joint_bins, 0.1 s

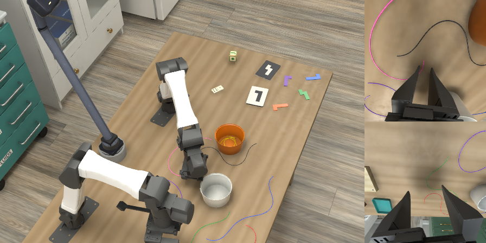R joints 11 18 81 78 90 -11, 378 -246 929, 5 1 -100, -37 93 -1, 75. L joints 43 26 98 59 93 -26, 315 102 814, 0 6 -100, 93 36 2, 26. Camera 928 -766 2318, -39 52 -76, 84 54 -7

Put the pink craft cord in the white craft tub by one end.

128 128 128 128 128 128 255 128 128 129 127 128 128 88
